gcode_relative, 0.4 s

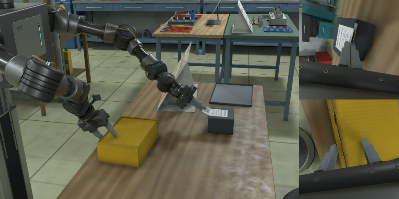R 460 -96 84, 39 39 -84, 92 -9 38, 54. L 813 200 94, 85 -23 -47, -48 1 -87, 0. Base. Camera 897 -1258 726, -20 90 -37, 98 21 -3

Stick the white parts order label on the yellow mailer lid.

T1 G91 G1 X0.0 Y0.0 Z0.0 A0.0 B0.0 C0.0 S53.9
T2 G91 G1 X-0.4 Y-0.2 Z56.1 A0.0 B0.0 C0.0 S0.0
